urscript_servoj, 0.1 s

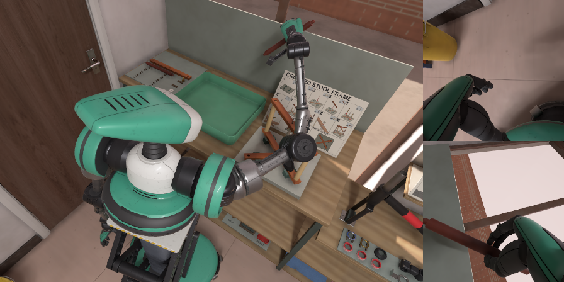R joints 106 46 -55 75 63 -47 -23, 710 -285 1358, 83 -20 -51, 51 64 57, 17, tips 15 31 124, 23 62 125, 6 63 125, -10 43 56, -22 42 51. L joints -9 10 4 25 12 -20 98, -5 334 321, 5 -47 -88, 40 -80 45, 96, tips 15 12 123, 21 -106 124, 4 -106 125, -13 -107 122, -28 -104 102. Torso joints 231. Base. Camera -357 -297 1829, 63 19 -75, 34 -94 6
servoj([1.8479, 0.8108, -0.9513, 1.3174, 1.0917, -0.8228, -0.4092]) # right
rq_move(210) # right
set_thumb([0.015, 0.031, 0.124]) # right
set_index([0.023, 0.062, 0.125]) # right
set_middle([0.006, 0.063, 0.125]) # right
set_ring([-0.010, 0.043, 0.056]) # right
set_little([-0.022, 0.042, 0.051]) # right
servoj([-0.1560, 0.1744, 0.0728, 0.4382, 0.2097, -0.3574, 1.7067]) # left
rq_move(0) # left
set_thumb([0.015, 0.012, 0.123]) # left
set_index([0.021, -0.106, 0.124]) # left
set_middle([0.004, -0.106, 0.125]) # left
set_ring([-0.013, -0.107, 0.122]) # left
set_little([-0.028, -0.104, 0.102]) # left
set_torso([0.231])
set_base([0.000, 0.000, 0.0000])

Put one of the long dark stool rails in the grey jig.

servoj([1.8488, 0.8077, -0.9524, 1.3157, 1.0892, -0.8234, -0.4079]) # right
rq_move(249) # right
set_thumb([0.015, 0.039, 0.122]) # right
set_index([0.023, 0.059, 0.124]) # right
set_middle([0.006, 0.058, 0.123]) # right
set_little([-0.021, 0.042, 0.051]) # right
servoj([-0.1517, 0.1753, 0.0722, 0.4306, 0.2149, -0.3548, 1.7012]) # left
set_base([-0.023, -0.036, -0.0300])
